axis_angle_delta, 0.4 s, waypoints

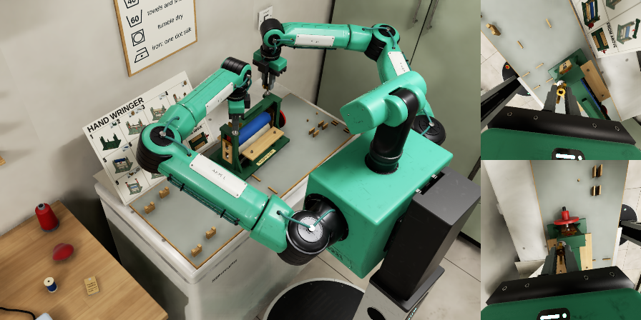R 625 -191 239, 0 0 -100, -99 -13 0, 16. L 548 33 239, 0 0 -100, 79 -62 0, 17. Camera -268 775 1267, 49 -46 -74, -67 -74 2

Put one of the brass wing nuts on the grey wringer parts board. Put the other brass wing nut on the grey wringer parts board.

right position: 2.5 -4.3 -1.4; rotation: -0.94 -0.34 -0.02 0.1; gripper: 0.0
left position: -2.1 4.9 -1.3; gripper: 0.0
